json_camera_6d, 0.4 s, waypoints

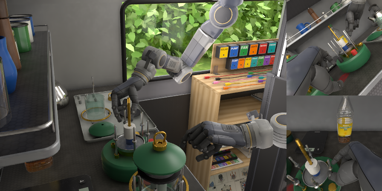R -57 68 782, 8 96 -28, -99 5 -12, 9, tips 15 30 124, 16 63 126, 7 44 66, -10 42 59, -22 41 54. L 133 151 694, -64 68 36, 77 62 19, 29, tips 15 -16 124, 15 -77 125, 6 -44 74, -10 -40 66, -21 -39 59. Base. Camera 503, 0 -92 -40
{"right": {"position": [-0.057, 0.068, 0.782], "rotation": [0.105, -0.291, -0.951, -0.991, 0.046, -0.124], "gripper": 0.009, "thumb": [0.015, 0.030, 0.124], "index": [0.016, 0.063, 0.126], "middle": [0.007, 0.044, 0.066], "ring": [-0.010, 0.042, 0.059], "little": [-0.022, 0.041, 0.054]}, "left": {"position": [0.133, 0.151, 0.694], "rotation": [0.095, -0.396, 0.913, 0.766, 0.615, 0.187], "gripper": 0.029, "thumb": [0.015, -0.016, 0.124], "index": [0.015, -0.077, 0.125], "middle": [0.006, -0.044, 0.074], "ring": [-0.010, -0.040, 0.066], "little": [-0.021, -0.039, 0.059]}, "base": [0.000, 0.000, 0.000]}

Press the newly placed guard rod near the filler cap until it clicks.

{"right": {"position": [-0.055, 0.033, 0.773], "rotation": [0.132, -0.231, -0.964, -0.987, 0.056, -0.148], "gripper": 0.013, "thumb": [0.015, 0.028, 0.124], "index": [0.015, 0.067, 0.126], "middle": [0.007, 0.044, 0.069], "ring": [-0.010, 0.040, 0.065], "little": [-0.021, 0.039, 0.058]}, "left": {"position": [0.133, 0.151, 0.694], "rotation": [0.095, -0.396, 0.913, 0.766, 0.615, 0.187], "gripper": 0.029, "thumb": [0.015, -0.017, 0.124], "index": [0.015, -0.077, 0.125], "middle": [0.006, -0.044, 0.074], "ring": [-0.010, -0.040, 0.066], "little": [-0.021, -0.039, 0.060]}, "base": [0.000, 0.000, 0.000]}
